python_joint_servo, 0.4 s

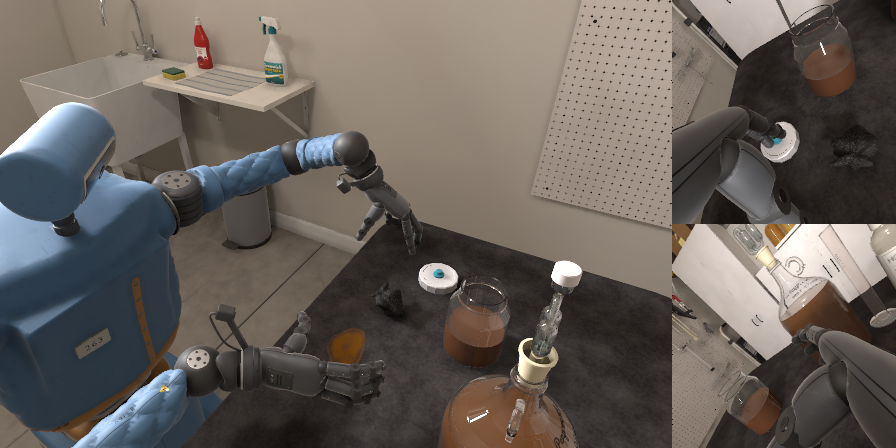R joints 103 22 -88 107 9 -45 164, 649 118 158, 21 96 -17, 98 -21 0, 96, tips 17 -37 106, 32 130 106, 6 131 107, -20 131 104. L joints 96 75 -53 109 73 -93 49, 572 435 121, -8 -10 -99, -94 -34 11, 96, tips 17 13 122, 29 -106 123, 6 -107 125, -13 -40 67. Torso joints 133. Camera 901 -296 722, -44 69 -57, 85 52 -2
right.servo_j([1.798, 0.382, -1.532, 1.859, 0.151, -0.784, 2.854])
right.gripper.move(0.096)
right.move_thumb(0.017, -0.037, 0.106)
right.move_index(0.032, 0.130, 0.106)
right.move_middle(0.006, 0.131, 0.107)
right.move_ring(-0.020, 0.131, 0.104)
left.servo_j([1.683, 1.314, -0.919, 1.896, 1.279, -1.627, 0.856])
left.gripper.move(0.096)
left.move_thumb(0.017, 0.013, 0.122)
left.move_index(0.029, -0.106, 0.123)
left.move_middle(0.006, -0.107, 0.125)
left.move_ring(-0.013, -0.040, 0.067)
torso.move(0.133)

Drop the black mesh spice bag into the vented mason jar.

right.servo_j([1.787, 0.380, -1.535, 1.853, 0.142, -0.779, 2.857])
right.move_index(0.032, 0.130, 0.107)
right.move_ring(-0.021, 0.131, 0.104)
left.servo_j([1.775, 1.206, -1.068, 1.965, 1.171, -1.599, 0.939])
torso.move(0.136)
